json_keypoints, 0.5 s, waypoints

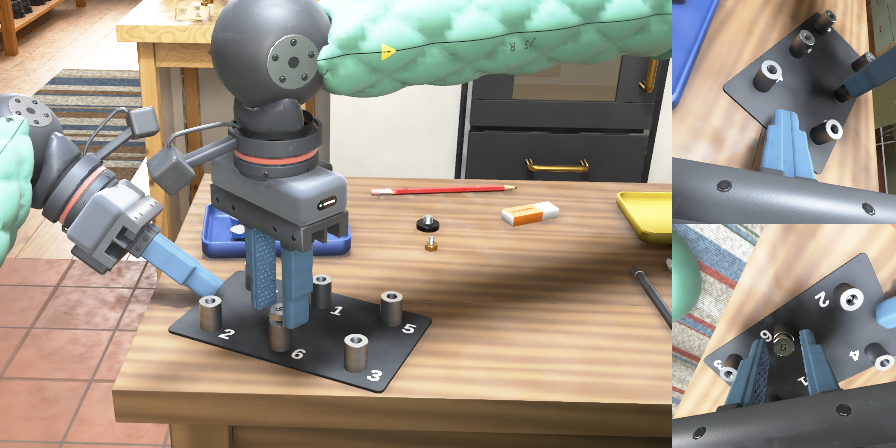R 701 -129 865, 0 0 -100, 100 0 0, 30. L 803 -128 838, -66 -48 -58, -71 64 28, 0. Camera 234 258 1227, 65 -62 -43, -69 -73 1
{"right": {"points": [701.8, -128.7, 985.3, 676.6, -129.0, 865.4, 726.1, -129.1, 865.2]}, "left": {"points": [882.4, -70.6, 908.1, 796.3, -121.6, 841.0, 810.6, -134.4, 835.5]}}

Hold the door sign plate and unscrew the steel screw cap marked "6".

{"right": {"points": [702.8, -128.6, 985.5, 692.2, -130.7, 865.6, 712.0, -127.8, 865.5]}, "left": {"points": [881.5, -71.2, 905.1, 795.6, -121.6, 837.4, 809.8, -134.4, 831.8]}}
